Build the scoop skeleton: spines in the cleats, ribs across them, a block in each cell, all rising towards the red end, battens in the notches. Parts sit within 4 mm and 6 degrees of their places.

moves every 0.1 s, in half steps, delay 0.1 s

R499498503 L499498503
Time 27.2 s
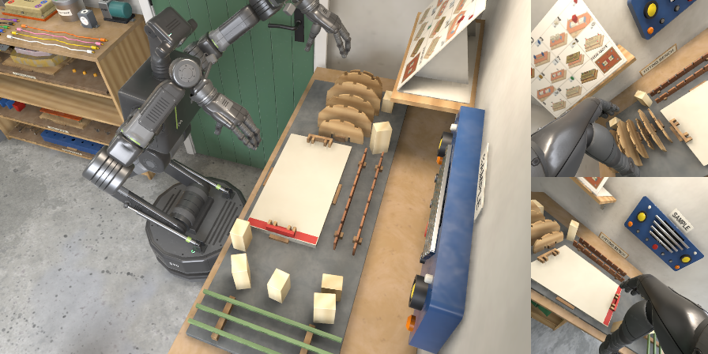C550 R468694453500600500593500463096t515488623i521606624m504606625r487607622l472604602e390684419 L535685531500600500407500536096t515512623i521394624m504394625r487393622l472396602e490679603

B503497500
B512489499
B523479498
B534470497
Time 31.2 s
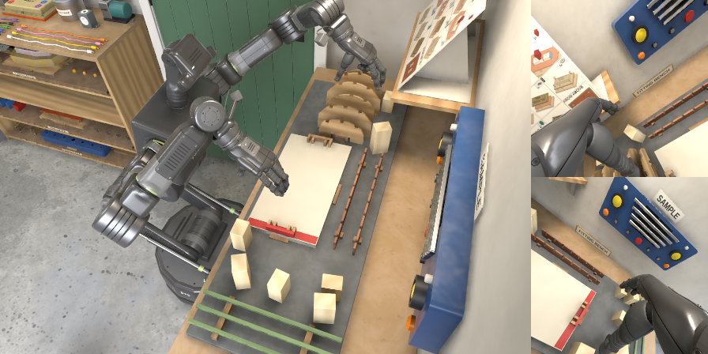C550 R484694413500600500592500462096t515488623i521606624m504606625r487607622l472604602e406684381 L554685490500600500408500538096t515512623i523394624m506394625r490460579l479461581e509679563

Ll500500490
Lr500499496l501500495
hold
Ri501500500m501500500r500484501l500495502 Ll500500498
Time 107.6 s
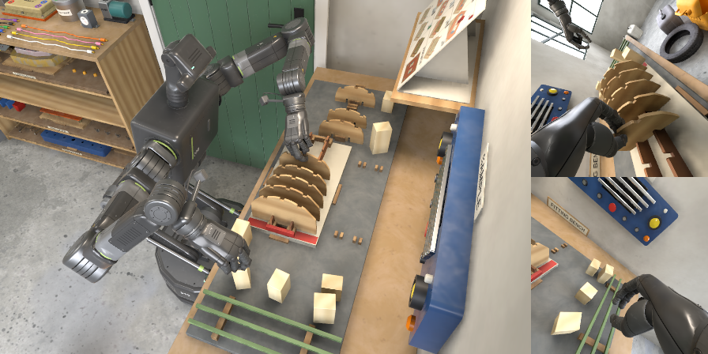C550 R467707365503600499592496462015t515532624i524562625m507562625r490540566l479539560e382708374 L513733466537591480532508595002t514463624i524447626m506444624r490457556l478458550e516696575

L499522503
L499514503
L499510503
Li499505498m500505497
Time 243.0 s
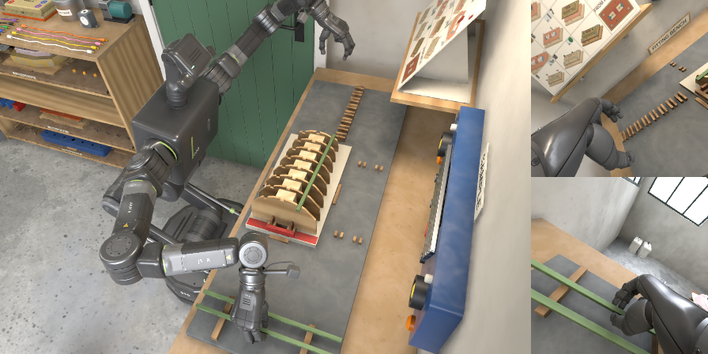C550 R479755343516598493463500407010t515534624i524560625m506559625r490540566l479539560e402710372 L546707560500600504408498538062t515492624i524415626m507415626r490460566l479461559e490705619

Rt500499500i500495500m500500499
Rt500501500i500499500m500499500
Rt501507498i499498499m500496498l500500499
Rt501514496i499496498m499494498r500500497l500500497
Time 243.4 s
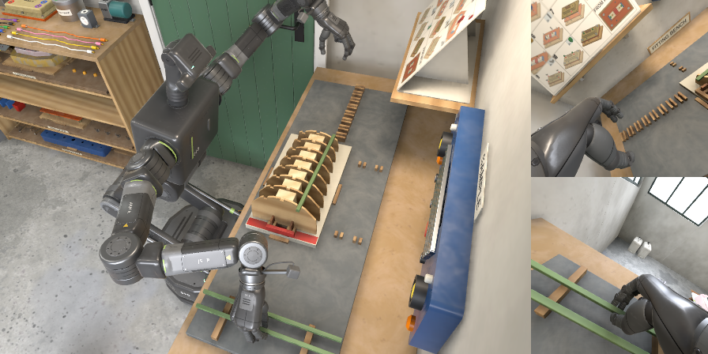C550 R479755343516598493463500407008t515534625i524557626m506557625r490540566l479539560e402710372 L546707560500600504408498538062t515492624i524415626m507415626r490460566l479461559e490705619

Rt501516495i499494498m499493497
Rr500500497l501500497
R498494501i498493498m500492497r500500497l501501498
R498476505l501501498
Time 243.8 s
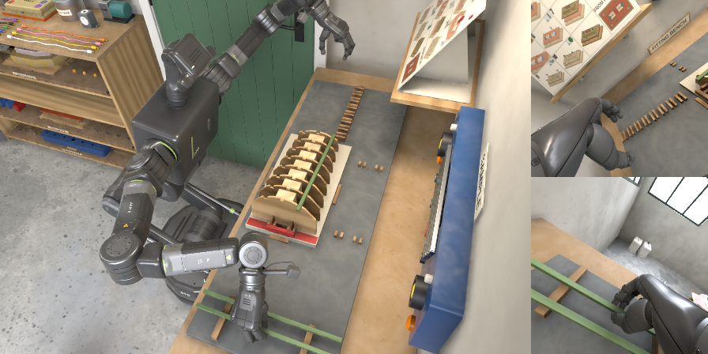C550 R479755343516599493463500407005t515536624i524557625m506557625r490540563l479539557e402710372 L546707560500600504408498538062t515492624i524415626m507415626r490460566l479461559e490705619

R500454515500496500500r500500497l500500498e500480504
R504438543499484503500
R509436572499474503500r500501497l500500498
R513442592499466503500
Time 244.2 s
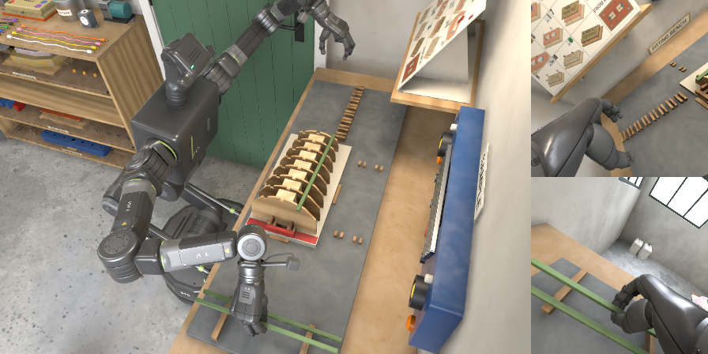C550 R480748347516599494466499406005t515536625i523557626m507556626r490540560l479540554e402707372 L546706560500600504408498538062t515492624i524415626m507415626r490460566l479461559e489705620

R516446599499464503500
R516446604498462505500r499501498l500501499e512470508
R516446604498462505500e515462511
R513446602498462505500
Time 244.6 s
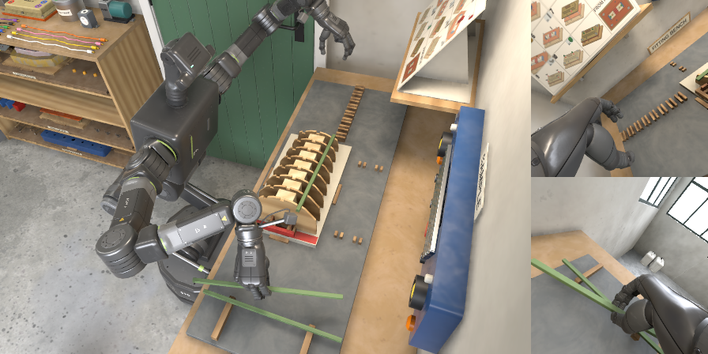C550 R483737366515599496490498401005t515536625i523557626m507556626r490541557l479540552e403703373 L546707560500600504408498538062t515492624i524415626m507415626r490460566l479461559e489705619

R516446604499462503500m499492496r500502499l500501499
R514448604499462503500
R515448602500462504500e528454521
R516452604500462504500e526442528
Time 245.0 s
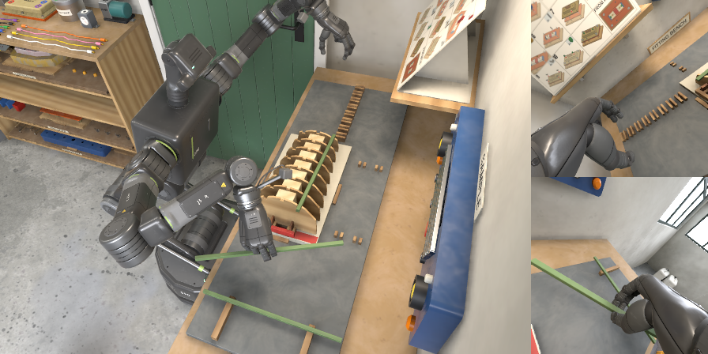C550 R486727386513599498516496401005t515536625i523557626m506556626r490543556l478542551e408696376 L546706560500600504408498538062t515492624i524415626m507415626r490460566l479461559e490705619

R516456605500462504500e527442530
R515466606499460503500
R515472606499460503500
R515478608499460503500
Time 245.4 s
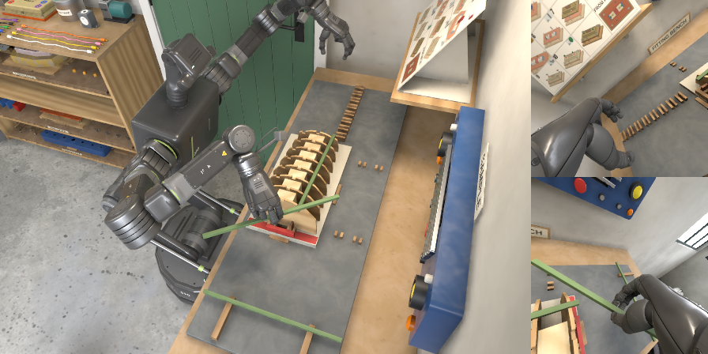C550 R490719407510599499541495409005t515536625i523557626m506556625r490543556l478542551e413685382 L546707560500600504408498538062t515492624i524415626m507415626r490460566l479461559e490705619

R515480606498460505500
R515482608498460505500e545468536
R515486606499460503500e543470539
R515498606499460503500e546476540
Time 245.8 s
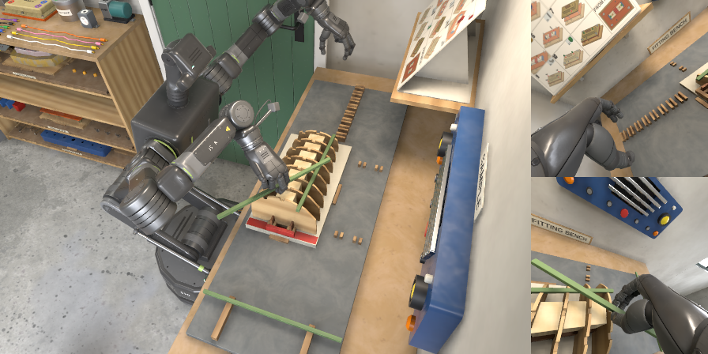C550 R494715428507600500564495423005t515536625i523557626m506556625r490543556l478542551e423680388 L547707560500600504408498538062t515492624i524415626m507415626r490460566l479461559e490705619

R515514606500460504500e552484539
R515528606500460504500e557492540
R514536604499462503500e560496543
R513548596499464503500e559504539
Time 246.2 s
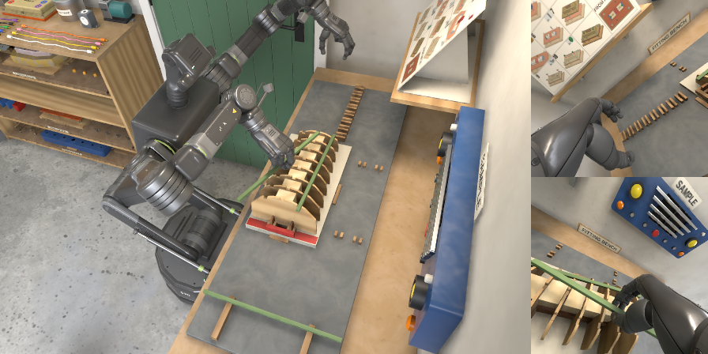C550 R497717449504600500582497444005t515536625i523557626m506556625r490543556l478542551e433676396 L546707560500600504408498538062t515492624i524415626m507415626r490460566l479461559e490705619

R511554582499470503500e560518532
R506554552501480502500e548528517
R501546523502490499500e532530504
R498526505e514518499
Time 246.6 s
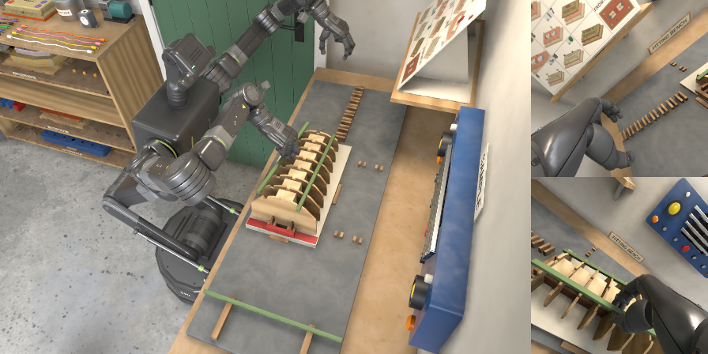C550 R500728466502600500592498462005t515536625i523557626m506556625r490543556l478542551e444678402 L547707560500600504408498538062t515492624i524415626m507415626r490460566l479461559e490705619

R496510500e506508500
Re501498502
R497498499
hold
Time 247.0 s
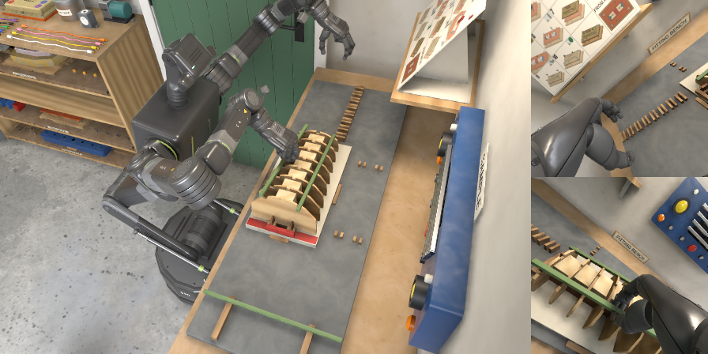C550 R500731467502600500593498463005t515536625i523557626m506556625r490543556l478542551e446680402 L546706560500600504408498538062t515492624i524415626m507415626r490460566l479461559e490705619

R499498498500498500500
R499498496499494498500
R499500496499492496500t500514495i500494498
R499502496
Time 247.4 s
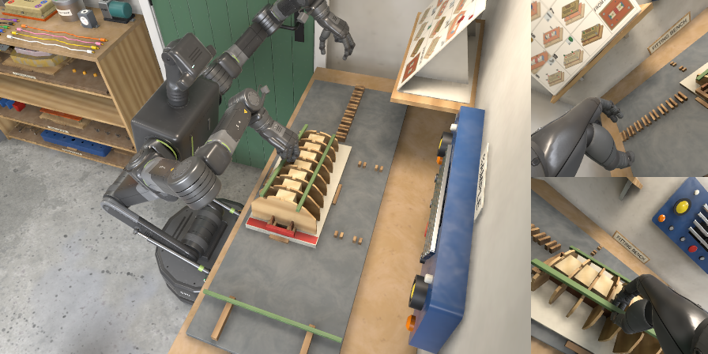C550 R500731467503600500593498464005t515536625i523557626m506556625r490543556l478542551e446681401 L546707560500600504408498538062t515492624i524415626m507415626r490460566l479461559e489705619

R497506497
R497508499
R497510499
R497510497
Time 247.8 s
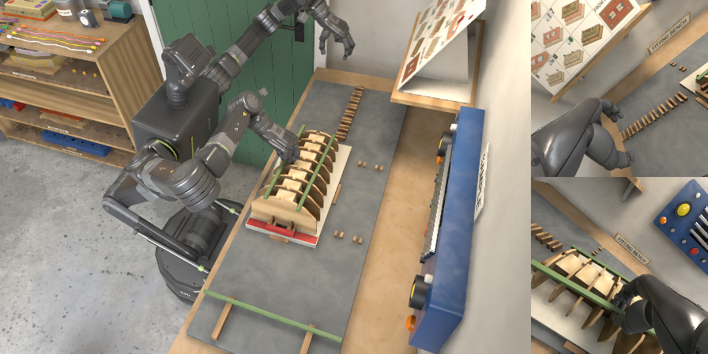C550 R500733466504600500594496467005t515536624i524556626m506556626r490543556l478542551e446682401 L546707560500600504408498538062t515492624i524415626m507415626r490460566l479461559e490705619

R497510497
R497498499
hold
hold
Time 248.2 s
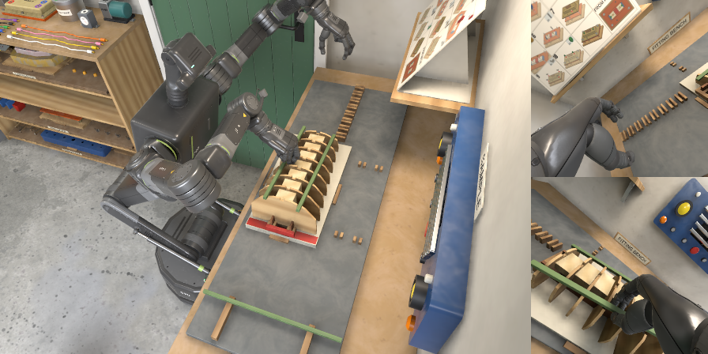C550 R500734466504600500594496466005t515536624i524556626m506556625r490543556l478542551e446682400 L546707560500600504408498538062t515492624i524415626m507415626r490460566l479461559e489705619

hold
hold
hold
R497488499
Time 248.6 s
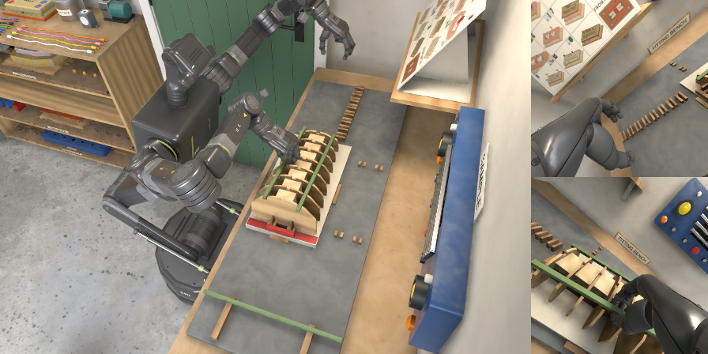C550 R500734466504600500594496466005t515536624i524556626m506556625r490543556l478542551e446682400 L546707560500600504408498538062t515492624i524415626m507415626r490460566l479461559e490705619

R497482499
R497484499
hold
hold
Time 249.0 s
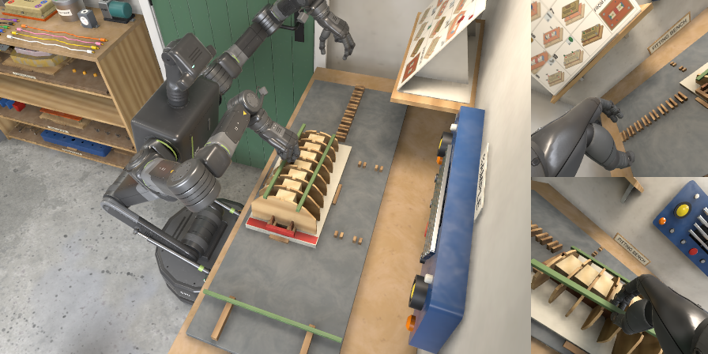C550 R500732466504600500594496467005t515536624i524556626m506556625r490543556l478542551e445681401 L546707560500600504408498538062t515492624i524415626m507415626r490460566l479461559e490705619

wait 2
R497498497
hold
R497498497
R497498497
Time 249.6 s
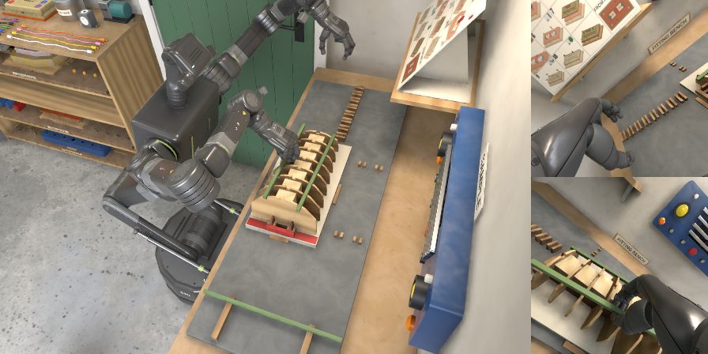C550 R500731466504600500594496467005t515536624i524556626m506556625r490543556l478542551e445681400 L546707560500600504408498538062t515492624i524415626m507415626r490460566l479461559e489705619

hold
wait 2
R498498501502502499500
R498498501500504500500
R498500501500506500500
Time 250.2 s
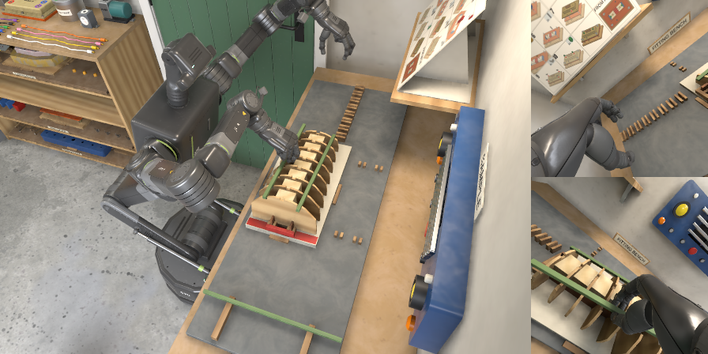C550 R500731466504600500594496466005t515536624i524556626m506556625r490543556l478542551e445681400 L546707560500600504408498538062t515492624i524415626m507415626r490460566l479461559e489705619

R497504499
R497508499
R497510497
R497508497
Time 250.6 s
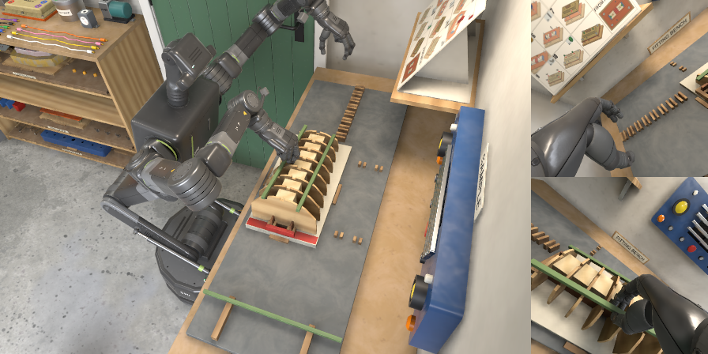C550 R500733466504600500593496464005t515536624i524556626m506556625r490543556l478542551e446681401 L546707560500600504408498538062t515492624i524415626m507415626r490460566l479461559e489705619

R497508497
R497510497
R497510497
R497508497
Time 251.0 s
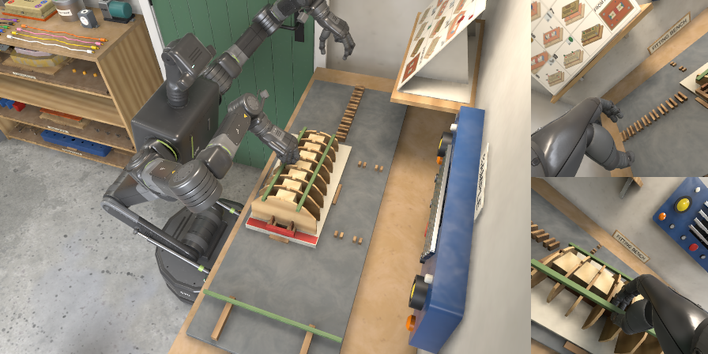C550 R500735466504600500593496464005t515536624i524556626m506556625r490543556l478542551e446682401 L546707560500600504408498538062t515492624i524415626m507415626r490460566l479461559e490705619

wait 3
R497498499t501507498i499497499m500496499
R497496499t501500500i500499500m500499500
Rt500499500i500501500m500501500
R497496499t500499500i500502500m500502500
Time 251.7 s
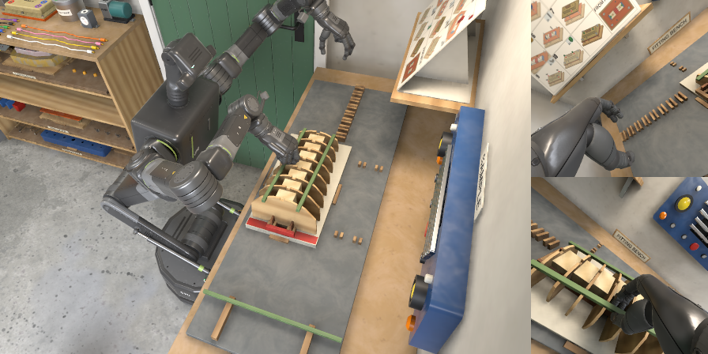C550 R500736466504600500593496464007t515534625i524557626m507556626r490543556l478542551e446683400 L546707560500600504408498538062t515492624i524415626m507415626r490460566l479461559e490705619

R497494499t500499500i500503500m500502500
R497490499t500498500i500503500m500503500
R497472499t500496500i500504500m500505500r500498504l501498502
R497450497t500499500i500501500m500502500r500499503l501497503
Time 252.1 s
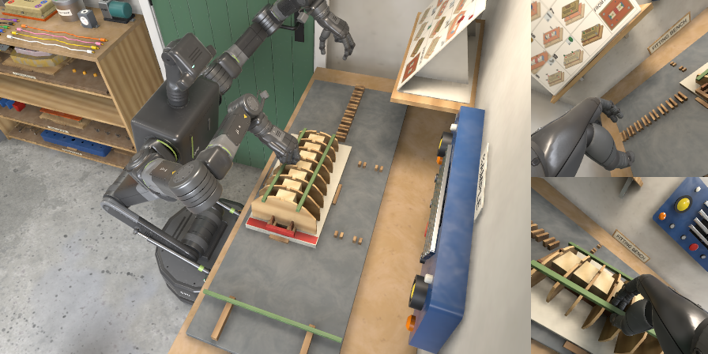C550 R500735466504600500593496464012t515532625i524560626m507559626r490543556l478542551e446683400 L546707560500600504408498538062t515492624i524415626m507415626r490460566l479461559e490705619

R494428481502506499500t500496500i500505500m500505500r500498507l500498505e471472499
R492422458501516497500r500500504
R488440432501528497500r500500504l500500503
R485468413503534497500r500500502
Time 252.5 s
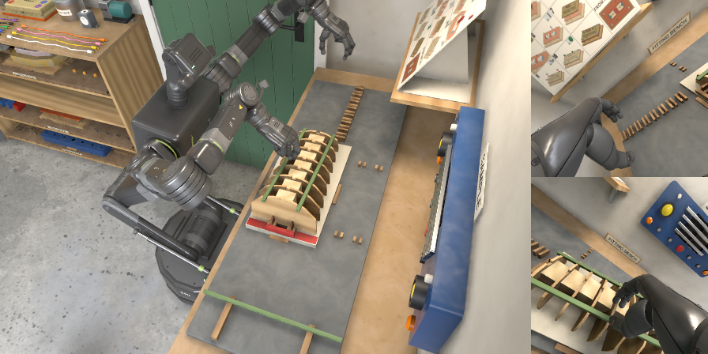C550 R499722461505600500590496458021t515528625i524565626m507565626r490541562l478539556e441678399 L546707560500600504408498538062t515492624i524415626m507415626r490460566l479461559e490705619

R484490401503538497500r500500502l501500502
R485494398502540495500e449510460
R484494401501540497500r500499501l500500502e452508465
R483492403501540497500r500499501e455510468
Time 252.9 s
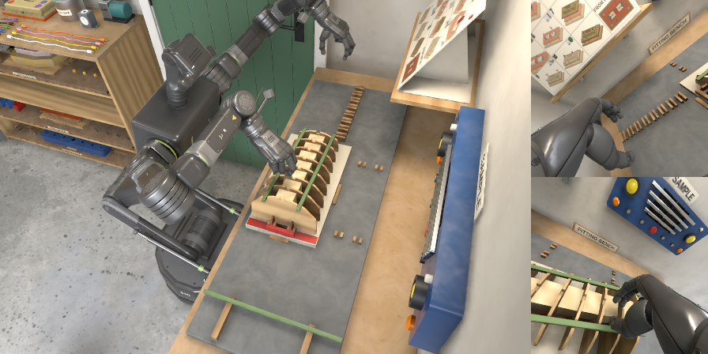C550 R497719442507600501576495436022t515528625i524566626m507565626r490541565l479539558e432680392 L546707560500600504408498538062t515492624i524415626m507415626r490460566l479461559e490705619

R482494402503540497500r500499501l500500501e458516471
R484496401502540495500
R483504399502540495500
R484514401500540496500e458516476
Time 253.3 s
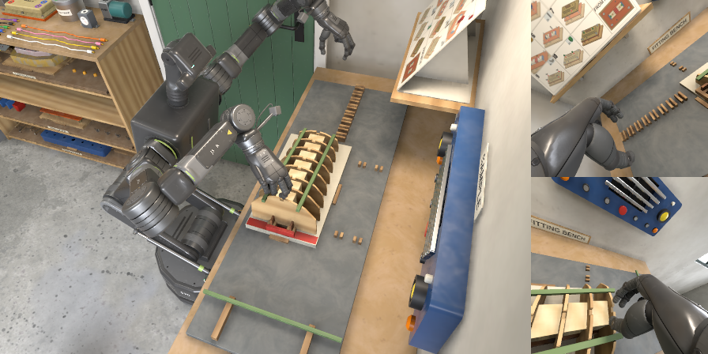C550 R494718423510600500556495418022t515528625i524566626m507565626r490540566l478539560e423682386 L546707560500600504408498538062t515492624i524415626m507415626r490460566l479461559e489705619

R484526401501540497500e456510481
R483534403503540497500e460516481
R483540403503540497500e467530477
R484542401502540495500e471534477
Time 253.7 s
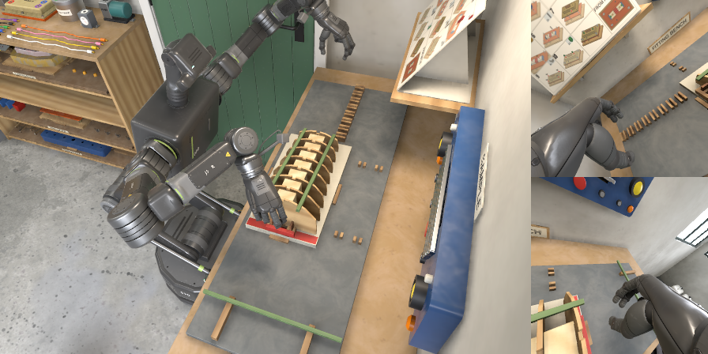C550 R491724403512599499532496405023t515528625i524566626m507565626r490540566l478539560e414686381 L546707560500600504408498538062t515492624i524415626m507415626r490460566l479461559e490705619

R484542401500540496500
R483542403501540497500
R483542403501540497500
R485542403502540495500
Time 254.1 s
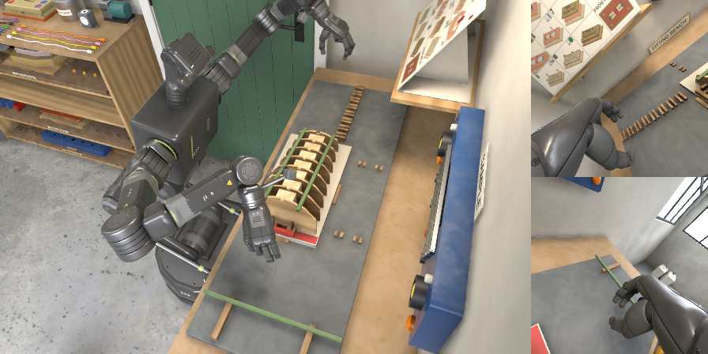C550 R488733384514599497505496400023t515528625i524566626m507565626r490540566l478539560e409693377 L546707560500600504408498538062t515492624i524415626m507415626r490460566l479461559e489705619

R485542403502540495500e487526490
R483542403502540495500e488522492
R484540407500538496500e495520493
R484538412501536497500e498518494
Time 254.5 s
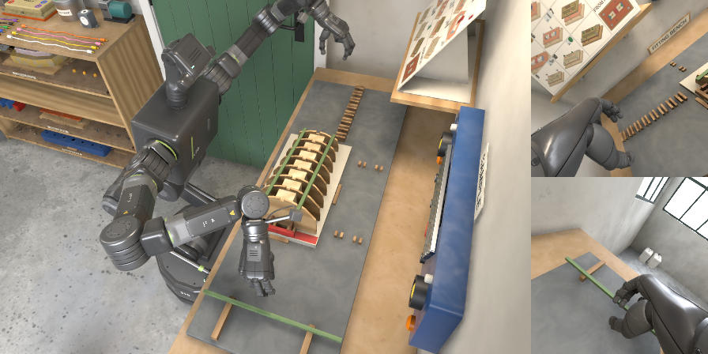C550 R485741365516599495478499402023t515528625i524566626m507565626r490540566l478539560e406698375 L546707560500600504408498538062t515492624i524415626m507415626r490460566l479461559e489705619

R488534434501526497500
R493530460501516497500
R497516482499508498500
R498506494
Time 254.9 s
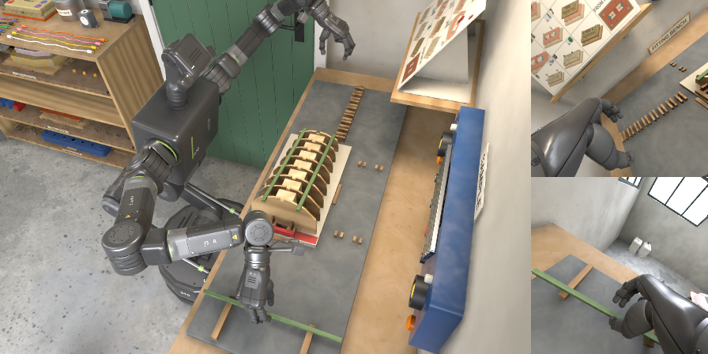C550 R483748353516598493462500407023t515528625i524566626m507565626r490540566l478539560e406702374 L546707560500600504408498538062t515492624i524415626m507415626r490460566l479461559e489705619

hold
hold
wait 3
R499496503
hold
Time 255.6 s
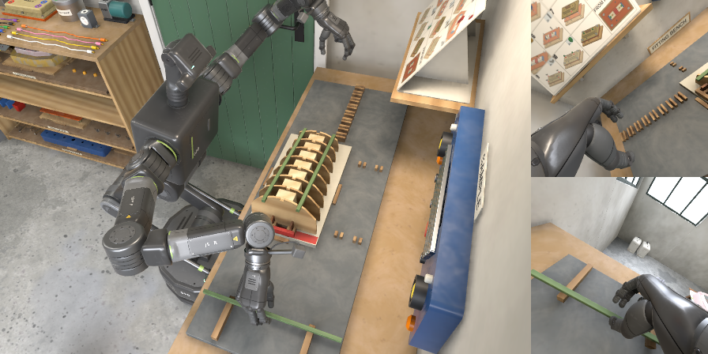C550 R483749353516598493462500408023t515528625i524566626m507565626r490540566l478539560e406702374 L546707560500600504408498538062t515492624i524415626m507415626r490460566l479461559e489705619

hold
hold
R498512501
R498524501t500504500i500496500m500496500
R498532501t500505499i499497499m500497499
